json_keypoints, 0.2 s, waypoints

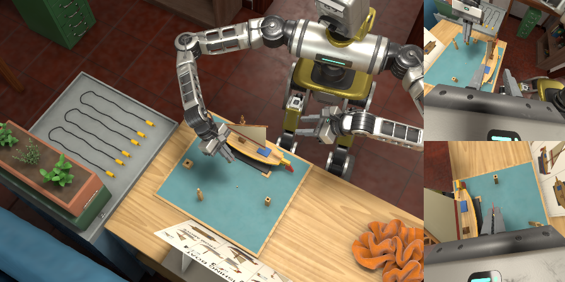R 458 -246 204, 13 56 -82, 98 -22 1, 2. L 336 -35 332, -6 -81 -58, -100 7 0, 40. Base. Camera 1104 57 1681, -41 -23 -88, -35 93 -8
{"right": {"points": [442.8, -312.5, 302.8, 447.3, -243.5, 204.1, 468.9, -248.2, 204.2]}, "left": {"points": [342.9, 62.2, 401.1, 305.9, -33.3, 331.7, 365.5, -37.7, 331.7]}, "base": [0.0, 0.0, 0.000]}

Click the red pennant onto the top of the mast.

{"right": {"points": [430.8, -327.7, 349.4, 435.9, -258.8, 250.9, 455.5, -263.0, 250.9]}, "base": [-0.2, 0.0, 0.000]}
